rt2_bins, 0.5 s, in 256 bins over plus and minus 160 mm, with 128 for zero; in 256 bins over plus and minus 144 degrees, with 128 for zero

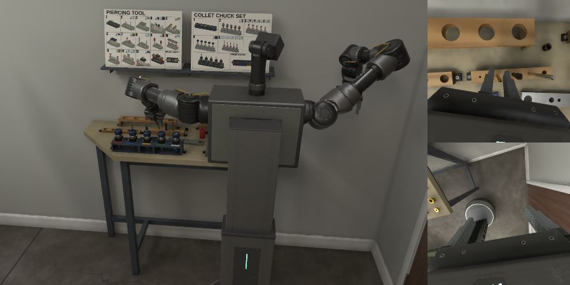R 453 -443 289, 0 0 -100, 0 -100 0, 110. L 659 536 64, 41 -11 -91, -26 -97 0, 20. Base. Camera -1379 35 1032, 88 8 -46, 10 -100 1

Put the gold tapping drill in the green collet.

0 128 128 128 128 128 128 0 128 128 128 128 128 128 255 128 128 128
